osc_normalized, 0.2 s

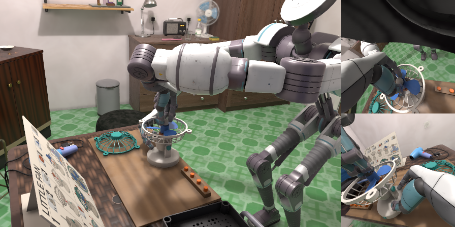R 803 -44 772, 3 84 -54, 100 -4 0, 27, tips 23 25 153, 23 90 155, 9 54 90. L 806 5 902, 0 2 -100, 80 60 1, 20, tips 21 -38 153, 34 -79 155, 9 -78 154. Base. Camera 1246 836 1338, -45 -80 -40, -88 47 5

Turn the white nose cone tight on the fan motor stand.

[0.000, 0.000, 0.000, 0.000, 0.000, 0.000, 0.57, 0.000, 0.000, 0.000, 0.000, 0.000, 0.000, 0.000, 0.000, 0.000, 0.000, 0.003, -0.001, 0.007, 0.003, 0.600, 0.54, 0.000, 0.011, 0.000, 0.000, -0.017, 0.000, 0.000, -0.019, 0.000, 0.000, 0.000, 0.000]
